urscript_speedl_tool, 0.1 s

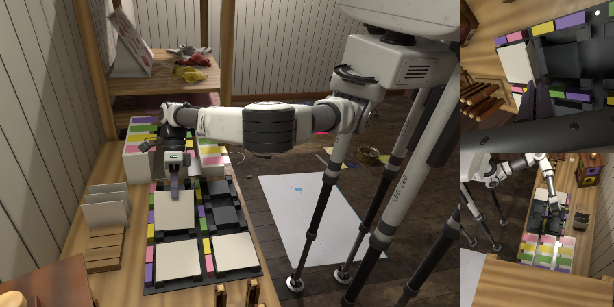R -137 525 581, 4 85 -52, -17 52 83, 1. Base. Camera 659, 2 55 83, 100 -4 0

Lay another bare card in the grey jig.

speedl(in_tool([-0.009, 0.016, 0.037, 0.06, -0.05, 0.04]), a=5)
rq_move(255)
set_base([0.000, 0.000, 0.00])
